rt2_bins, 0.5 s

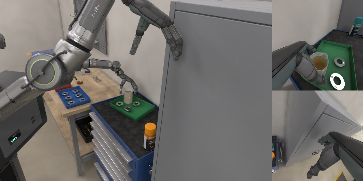R 710 13 694, 0 0 -100, 100 0 0, 114, tips 18 -13 147, 25 124 148, 5 125 149, -15 125 145, -33 123 122. L 464 782 93, 9 -49 -87, -98 -18 0, 100, tips 18 3 148, 25 -114 149, 5 -115 149, -15 -115 145, -33 -116 126. Camera 755 -586 883, -14 86 -48, 98 18 3

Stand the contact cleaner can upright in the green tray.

0 128 128 128 128 128 128 0 128 128 128 128 128 128 128 128 128 128 128 128 128 128 128 155 108 174 124 128 125 52 128 128 127 128 128 127 128 128 128 128 128 128 128 128 127
